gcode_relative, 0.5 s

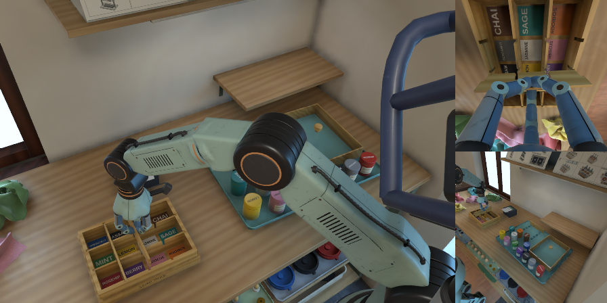R 563 265 120, 0 4 -100, -73 68 2, 0, tips 0 -6 145, 5 2 146, -10 6 147. Base. Camera 15 490 974, 50 -50 -71, -66 -75 5

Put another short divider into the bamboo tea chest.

G91 G1 X1.7 Y-0.1 Z-6.0 A1.2 B2.7 C-0.6 S38.1
